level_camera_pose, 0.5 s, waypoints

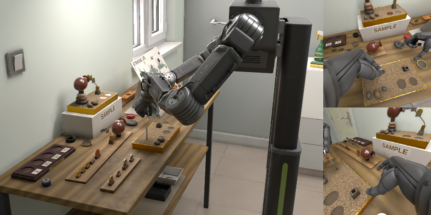R -54 652 1731, 4 74 -67, -100 1 -6, 40, tips 13 3 104, 13 75 105, 5 36 63, -8 34 56, -17 33 50. L -51 592 1573, 37 83 42, 93 -32 -20, 0, tips 12 -33 104, 14 -43 105, 5 -38 53, -9 -35 47, -18 -35 43. Base. Camera 721, 0 34 94, 100 0 0
R487663683504574433400501494040t500500500i500500500m500500500r500500500l500500500 L487648643537583542593468480000t500500500i500500500m500500500r500500500l500500500 B500500500

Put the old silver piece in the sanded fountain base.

Rl499500500 L508660664547579539588455484000t503489496i502512495m500501501
